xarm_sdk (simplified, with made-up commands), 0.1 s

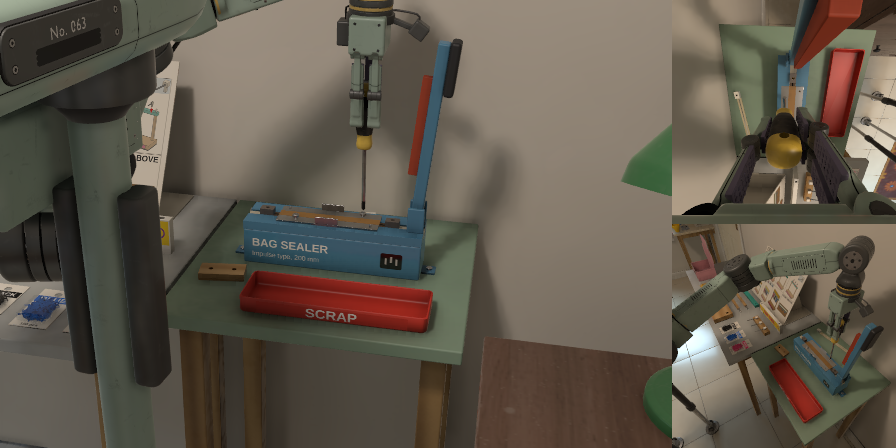R 785 -154 248, 1 0 -100, -99 -15 -1, 30. Base. Camera -449 -498 642, 87 27 -41, 31 -95 3
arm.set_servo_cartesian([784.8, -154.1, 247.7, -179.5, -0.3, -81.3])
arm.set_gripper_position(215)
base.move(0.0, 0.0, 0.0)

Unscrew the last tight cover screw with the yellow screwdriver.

arm.set_servo_cartesian([782.8, -153.1, 248.0, -178.9, -0.3, -110.1])
arm.set_gripper_position(1)
